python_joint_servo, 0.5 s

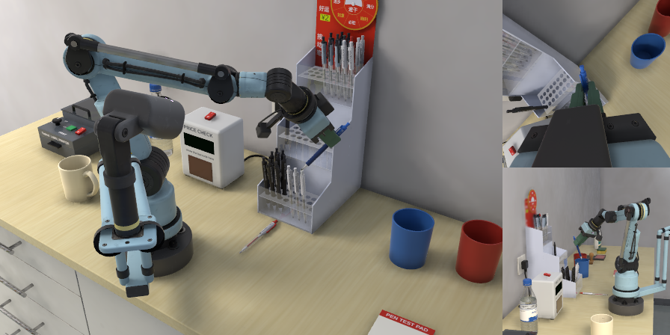R joints 14 -20 101 34 61 -31, 380 15 1143, 59 36 -72, 23 -93 -28, 11. Camera 66 -976 1669, 13 86 -50, 99 -16 -2
arm.servo_j([0.243, -0.342, 1.766, 0.601, 1.063, -0.540])
arm.gripper.move(0.011)

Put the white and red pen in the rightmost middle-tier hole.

arm.servo_j([0.100, -0.609, 1.700, 1.099, 0.797, -1.114])
arm.gripper.move(0.000)
